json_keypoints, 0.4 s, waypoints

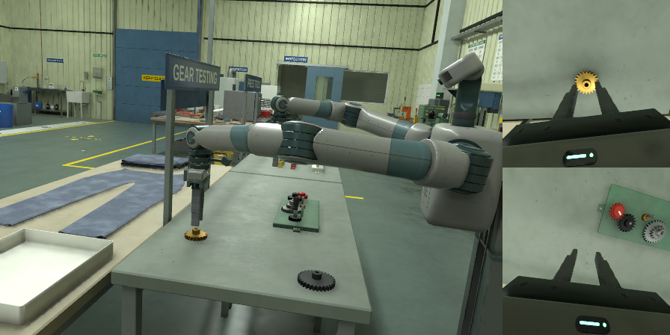R 717 -324 156, 0 0 -100, -25 97 0, 44. L 798 278 60, 0 0 -100, -25 97 0, 44. Base. Camera 285 1348 471, 30 -93 -20, -94 -32 7
{"right": {"points": [717.1, -323.7, 276.3, 724.9, -354.9, 156.3, 708.7, -292.6, 156.3]}, "left": {"points": [797.5, 278.2, 179.6, 789.5, 308.8, 59.5, 805.7, 247.3, 59.7]}, "base": [0.0, 0.0, 0.000]}

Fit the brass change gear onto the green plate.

{"right": {"points": [717.1, -323.8, 276.2, 725.1, -355.0, 156.2, 708.9, -292.7, 156.2]}, "left": {"points": [798.2, 278.7, 146.1, 790.2, 309.4, 26.1, 806.5, 247.9, 26.1]}, "base": [-0.1, 0.2, 0.000]}
